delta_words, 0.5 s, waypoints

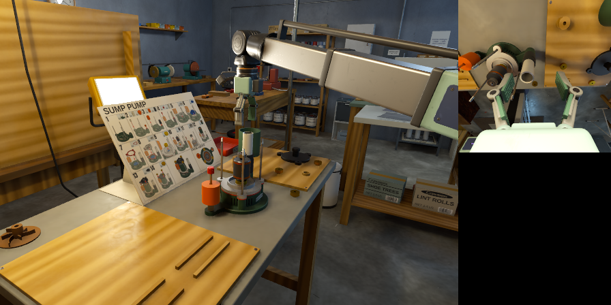R 56 203 913, 1 100 0, 51 0 86, 75. Base. Camera 406, 1 32 95, 100 -2 0

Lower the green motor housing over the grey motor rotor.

R right 25 down 4 away 210 tipaway 0 open 21 B500500500
